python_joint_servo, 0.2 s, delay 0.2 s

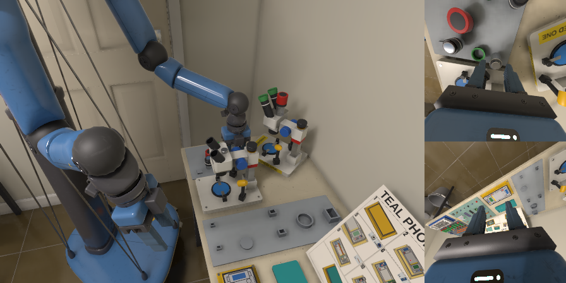R joints 35 -4 126 11 -106 -31, 396 -391 299, 32 0 -95, 0 100 0, 44. L joints -16 18 59 0 -77 -53, 510 95 75, 0 0 -100, 93 36 0, 42. Torso joints 828. Base. Camera 543 -684 801, -11 75 -65, 99 14 -1
right.servo_j([0.618, -0.075, 2.193, 0.191, -1.843, -0.541])
right.gripper.move(0.044)
left.servo_j([-0.271, 0.313, 1.022, 0.002, -1.336, -0.928])
left.gripper.move(0.042)
torso.move(0.828)
base.move(0.000, 0.000, 0.000)

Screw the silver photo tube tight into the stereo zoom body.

left.servo_j([-0.272, 0.340, 0.931, 0.003, -1.272, -0.929])
